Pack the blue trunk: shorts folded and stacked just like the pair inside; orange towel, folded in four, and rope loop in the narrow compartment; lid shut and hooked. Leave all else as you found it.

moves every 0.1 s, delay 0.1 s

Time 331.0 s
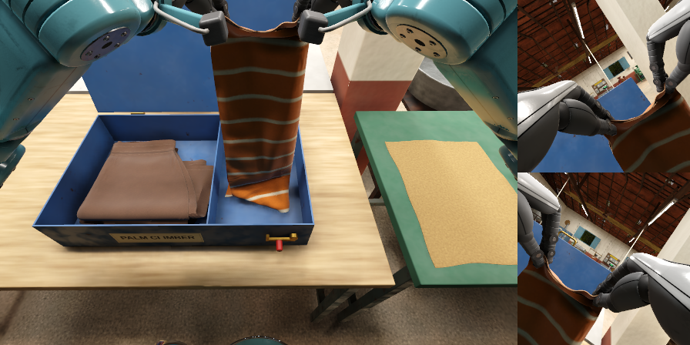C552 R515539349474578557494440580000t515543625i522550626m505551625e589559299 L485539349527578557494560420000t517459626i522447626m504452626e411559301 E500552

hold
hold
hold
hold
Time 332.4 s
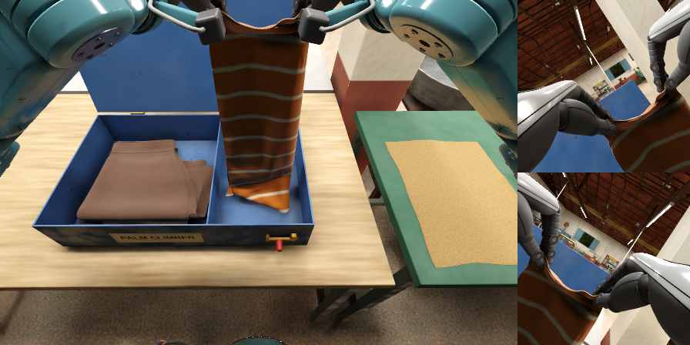C552 R515537347474577559495438578000t515543625i522550626m505551625e589558299 L485537347527576559494562422000t517459626i522447626m504452626e410557301 E500552

R498481487506500501500 L498481486506500500500
R498480487506500501500e497487503 L498480487506500500500
R498479488506500500500 L499479488506500499500
R499479489507500500500 L500478489507500499500
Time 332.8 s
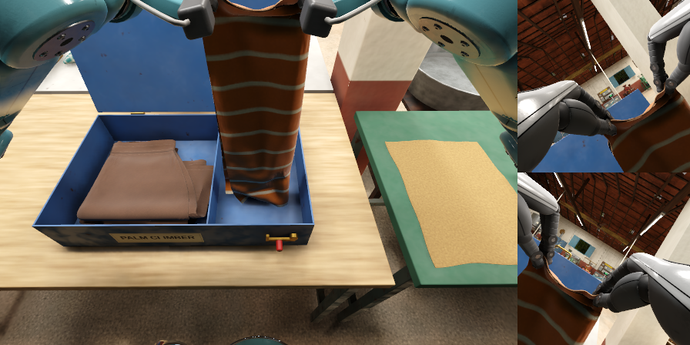C552 R514529342473571565495432573000t515543625i522550626m505551625e587554301 L484529342527571565494568427000t517459626i522447626m504452626e410554302 E500552

R500479490508500501500 L500479490507500500500
R500478491508500501500 L500479491508500500500
R500477491508500501500 L500478491508500499500
R500477492508500500500 L500477492509500499500
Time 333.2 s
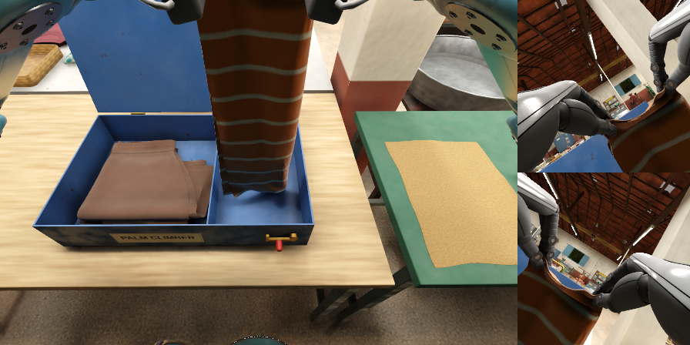C552 R513520338473564572496425566000t515543625i522550626m505551625e586550302 L484520338528564572495575434000t517459626i522447626m504452626e411550303 E500552

R500477493509500500500 L500477492509500499500
R500478493509500501500 L500477493508500500500e499488502
R500478493508500501500e500487501 L500477494508500500500e499486501
R500480494507500501500 L500480495507500499500
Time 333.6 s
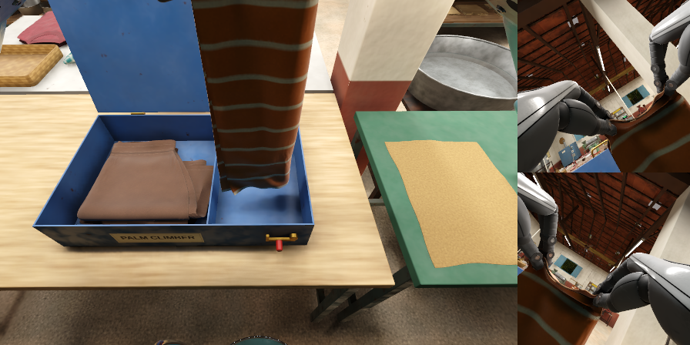C552 R513510335472555579496417556000t515543625i522550626m505551625e585546303 L484510335528555579496583444000t517460626i522447626m504452626e412545304 E500552

R501482496506500500500 L500483495506500499500
R501486497505500500500 L500486496505500500500
R500490498504500501500 L500490498504500500500
L500495499
